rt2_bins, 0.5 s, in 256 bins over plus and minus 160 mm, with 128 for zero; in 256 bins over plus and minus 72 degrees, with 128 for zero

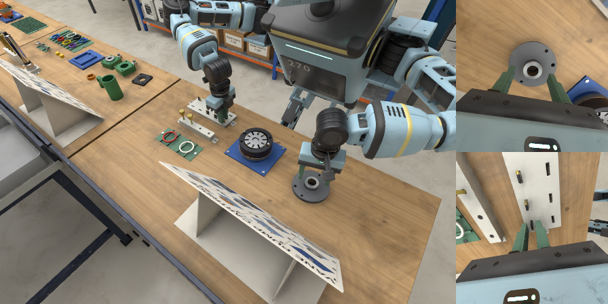R 430 -182 854, 0 0 -100, -100 -1 0, 16. L 486 224 878, 1 0 -100, 33 -94 0, 66. Base. Camera 939 324 1522, -45 -44 -77, -64 77 -7

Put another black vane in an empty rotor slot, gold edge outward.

0 128 128 128 128 128 128 255 128 128 128 128 128 128 102 128 128 128
